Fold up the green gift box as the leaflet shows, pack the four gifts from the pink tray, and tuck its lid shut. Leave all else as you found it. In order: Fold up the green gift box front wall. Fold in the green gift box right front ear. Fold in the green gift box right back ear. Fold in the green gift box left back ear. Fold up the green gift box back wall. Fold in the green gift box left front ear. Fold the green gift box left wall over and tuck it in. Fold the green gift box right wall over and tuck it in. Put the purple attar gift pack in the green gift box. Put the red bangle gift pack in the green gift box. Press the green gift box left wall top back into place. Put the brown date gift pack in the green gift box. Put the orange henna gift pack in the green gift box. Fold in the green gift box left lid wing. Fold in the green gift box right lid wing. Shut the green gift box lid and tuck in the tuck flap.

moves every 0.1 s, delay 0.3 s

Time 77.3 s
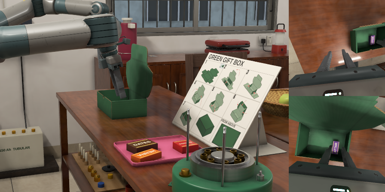C511 R479581673524597509535500406041e466511582 L453567749506598483534482408043e368495788

R532496406e481506416
R535499407499499500507e476508418
R540502409e474510427
R544504410499498500500e473513435
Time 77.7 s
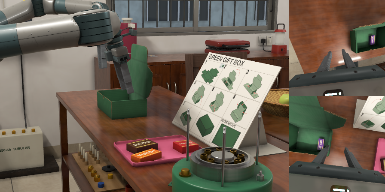C511 R487575646524596510535500406065e462511555 L453567748506598483534482408043e368495788

R548506412499498500500e473514443
R551507413500497500500e474514451
R552508414500497499500e476513459
R552508415499497499500e480512468
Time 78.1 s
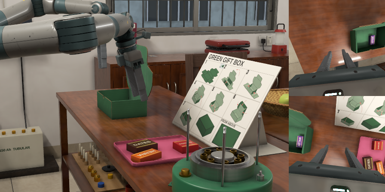C511 R501576618524597510537500407072e453514532 L453567748506598483534482408043e368495788

R552507416499497499500e483509475
R550507417499497499500
R545509426500497499500
R537512438
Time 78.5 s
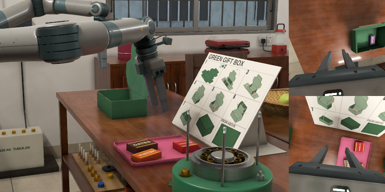C511 R518579590523597511540500409072e445518520 L453567748506598483534482408043e368495788

R525515459
R513516479
R505513493
R501506498499500499500
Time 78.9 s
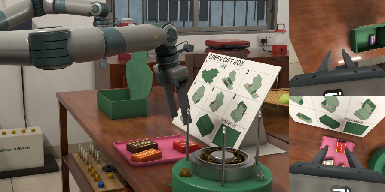C511 R531583569523597512543501410072e443521516 L453567748506598484534483408043e368495788

R499502500
hold
hold
hold
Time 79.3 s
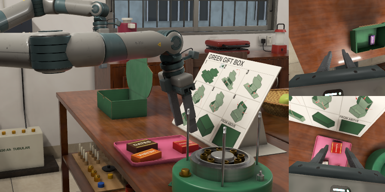C511 R532587567524597511543500410072e443523516 L453567748506598483534482408043e368495788

hold
hold
R499498502
hold
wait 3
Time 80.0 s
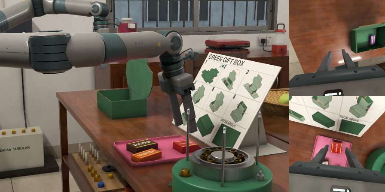C511 R532587567524597511543500410072e443523516 L453567748506598483534483408043e368495788

R499503500
R499509500
R499519499500499500500
R500527498
R500531498e502509503
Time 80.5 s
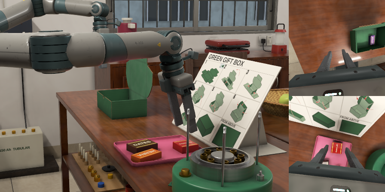C511 R532588567524597511543500410072e443523516 L453567748506598483534482408043e368495788

R499530499
R499524500500500500500
R498518500
R499511500
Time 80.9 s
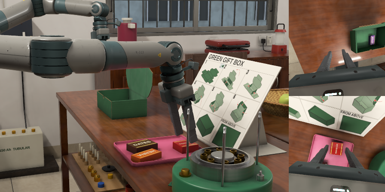C511 R533597567523597511544500410072e443526516 L453567748506598483534483408043e368495788

hold
hold
hold
R499499500500500500482
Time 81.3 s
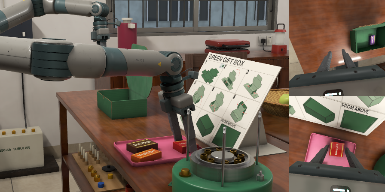C511 R533602567523597511544500410072e443528516 L453567748506598483534483408043e368495788

hold
hold
hold
R498499500500500500495
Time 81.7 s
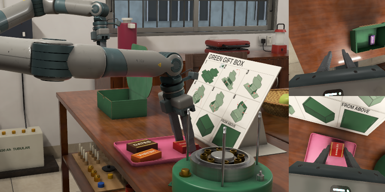C511 R533602567523597511544500410058e443528517 L453567748506598483534482408043e368495788

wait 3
R499492501
R499484501
R499468502
R497456505
R489451522500501500500
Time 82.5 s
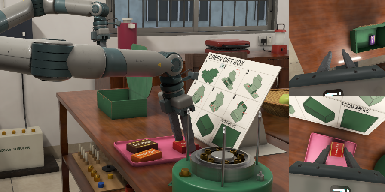C511 R532601567523597511544500410058e443528516 L453567748506598483534483408043e368495788

R478454541e505481508
R468465562499502500500e510481515
R461475574499503500500
R458483582500503501500
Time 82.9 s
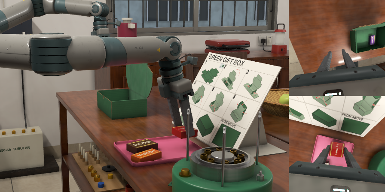C511 R530587572523597511543500410058e443523517 L453567748506598484534483408043e368495788

R456487584501504501500
R456488585501503501500e524488540
R455488585501503500500
R456488585500503500500
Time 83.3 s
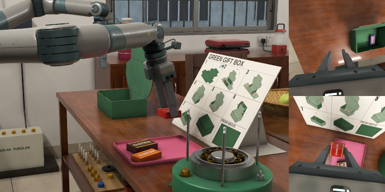C511 R518581597524597510540499408058e448518524 L453567748506598483534482408043e368496788

R458490585
R462492585500502500500e526489566
R466494586e524490571
R470496586501501500500e521491576
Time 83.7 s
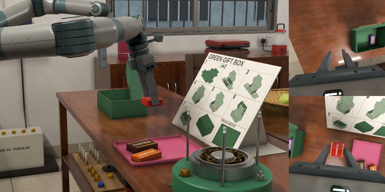C511 R504577624524597509536499407058e456514539 L453567748506598483534483408043e368495788

R472498586e517493578
R474500586
R475500586
R475500587
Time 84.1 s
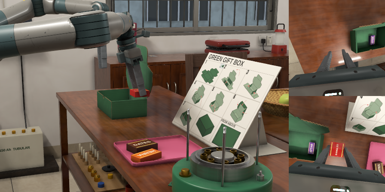C511 R495576652524597508535499406058e463511562 L453567748506598483534482408043e368495788

R476500586e498500586
R476501586e492499586
R477504582
R481517567
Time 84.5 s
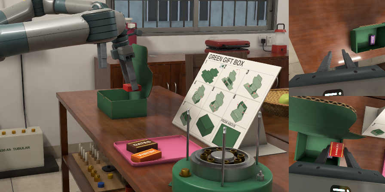C511 R487577679524597508535499406058e465510589 L453568748506598483534482408043e368495788

R486532547
R492546526
R496552511
R498549503e501531506
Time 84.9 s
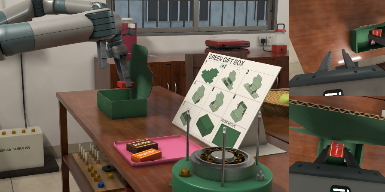C511 R481581703524597508535499406058e462512612 L453568749506598483534482408043e368495788

R499541499e501525503
R499529499e500517503
R499520498
R500511499
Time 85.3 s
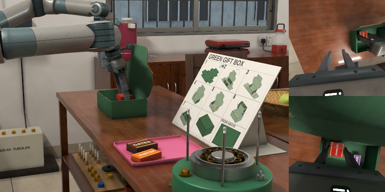C511 R480597706524597509535500406058e462522615 L453567748506598483534482408043e368495788

R500504499500500500510
R499501499500500500506
hold
hold
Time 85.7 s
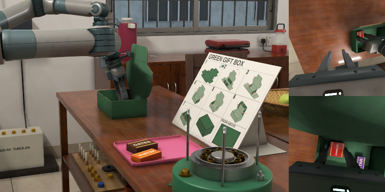C511 R480602706524597509535500406065e462525616 L453568749506598483534482408043e368495788

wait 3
R500499498
R500499497
hold
hold
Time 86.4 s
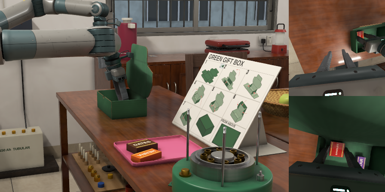C511 R480603706524597509535500406064e462525616 L453567749506598483534482408043e368495788

hold
hold
R499492498
R499484498
R497472498
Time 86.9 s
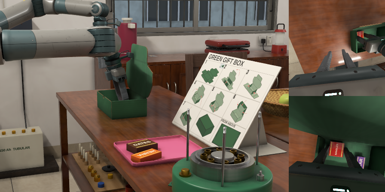C511 R480603706524597509535500406064e462525615 L453567749506598483534482408043e368495788

R495460497
R490445494e499468494
R488436486e500463486
R495443464e504465467
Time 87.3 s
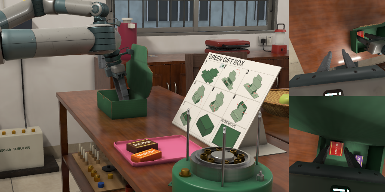C511 R480596705524597509535500406064e462521614 L453568749506598483534482408043e368495788

R507459439500500500507e509478443
R520477419e511490423
R527488409500500501507e508496414 L500499498501500500500
R530494406 L502500495503500500500
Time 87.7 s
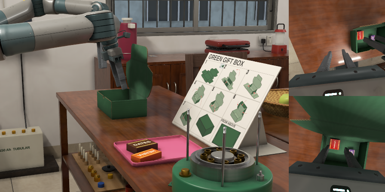C511 R478578697525596509535500406071e463510605 L453568749506598483534482408043e368495788

R530497405499500501508 L504502491506500501497
R530498405499502500500 L509505481512500503500
R529499404499504500506e487506416 L514509471518500505492
R526500403500510500500e482504420 L521513459525500507500
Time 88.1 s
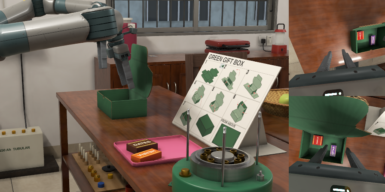C511 R488575664524597509535500406086e465509576 L454568747505599487534486407040e370495787

R522502402500517500504 L526515451531501508486
R515504403499528500500 L529516447534501508500e585481404
R509506405499536500500 L529516447534501508489e581490394
R504506408499542500500 L525518454529500506500e567503404
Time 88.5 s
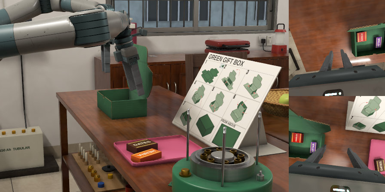C511 R496575637525597508527500404096e460511549 L459572737499600509534509406018e387488772

R502507409499545500500 L519521463522500504495
R501507411499546500500 L512525476513500502500
R500507413499546500500 L507526486
R499507415499545500500e474508462 L503524494
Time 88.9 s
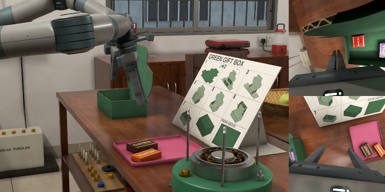C511 R499578607526597496485500401096e451513530 L468578721491590542532542415000e410487742

R499506419499543500500e474506465 L501520497
R499508430499537500500 L499517499
R499510444500529500500 L499514500
R499515465499519500500 L499514501
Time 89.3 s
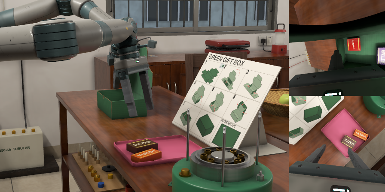C511 R499580579520597484439500421096e442516516 L470586718490588547531547418000e415492735

R500517482
R500513494
R500507499
hold
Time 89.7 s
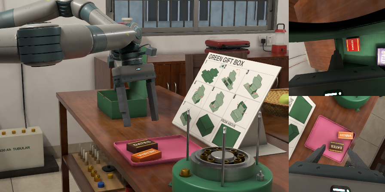C511 R499584565516597480421500439096e438519511 L470586717490587548531548418000e416494734

hold
hold
hold
hold
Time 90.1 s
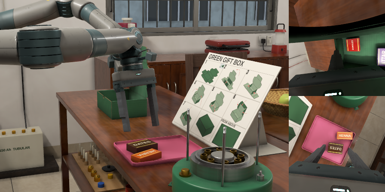C511 R499587564515597479420500440096e438519511 L470586717489587548531549418000e416494734

R500499502
R501499503
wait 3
R500504502 L499513501
R500509502 L499514501
R500520502501501500500
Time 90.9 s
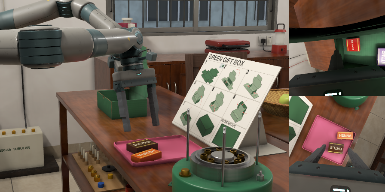C511 R499587565515597479420500440096e438519511 L470586717489587548531549418000e416494734

R501528502
R500532502
R500531502500501500500 L499514501498501499500
R500525502 L499511501
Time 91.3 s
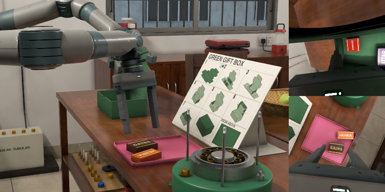C511 R499590565515597479420500440096e439521511 L470586717489587548531549418000e416494734

R500519501 L499506501
R500512501 L499498501
R500505501500500499480e501499501 L499490501e496492503
L499486501e496490502
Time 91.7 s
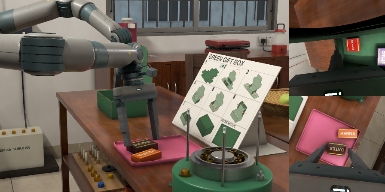C511 R499600565515597479419500441096e439525512 L470586717489587548530549418000e416494734

L498483501e496489501
hold
R498499500500500500495
L499497501
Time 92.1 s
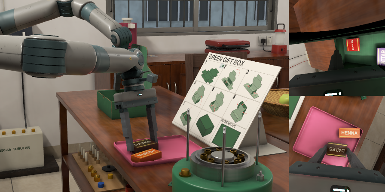C511 R500602566515597479419500441080e439525512 L470584717490588547530548417000e415491735

hold
hold
hold
hold
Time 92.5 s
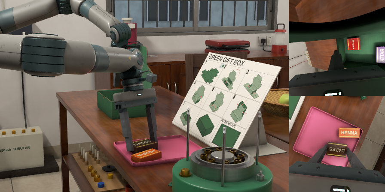C511 R499602566515597479419500441080e439524512 L470582717490588547530547417000e414490735

hold
R498499500
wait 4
R499492500 L496497501498500499500
R499484500 L494492503495500498500
R499468501 L488484507489499497500
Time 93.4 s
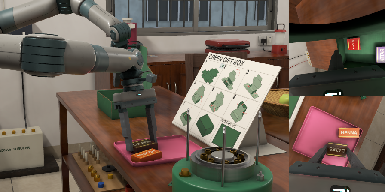C511 R499602565515597479419500441080e439524511 L470582717490588547531547417000e414490735

R498455506500497500500 L483478513483499496500
R496450521500489500500 L477477527477499494500
R493455539500478500500 L472477542472499493516e437499586
R490465562499465500500e518483523 L469480554470499492500
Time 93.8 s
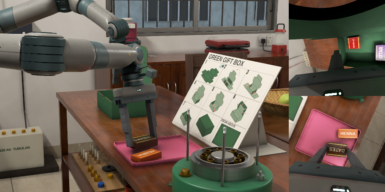C511 R499593566516597480420500440080e438522511 L467577720493593535532536412000e409487744

R487475579499455500500e523485530 L469481559470499492517
R485481590500449500500e527486538 L473483554473500493500
R483485594500447500500e528489541 L477486546477500494513
R482486596501446500500e529491547 L483490533483500496500
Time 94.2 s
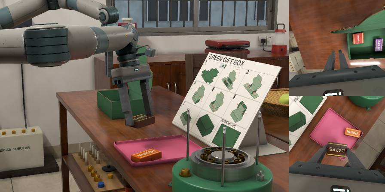C511 R496582585522597486449500414080e443517517 L458571736501600504535503406031e387487772

R482487596501447500500e529492551 L488493523489500497500
R480489594501454500500e528491555
R478491592501463500500e528493563
R475494590501474500500e527493570 L498499502
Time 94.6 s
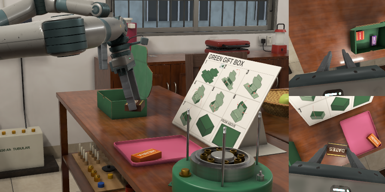C511 R491578616526597501505500400080e452513531 L453568747506599485534484407044e370494787

R472496588500484500500e524492574
R471498588
R470499587
R470499586
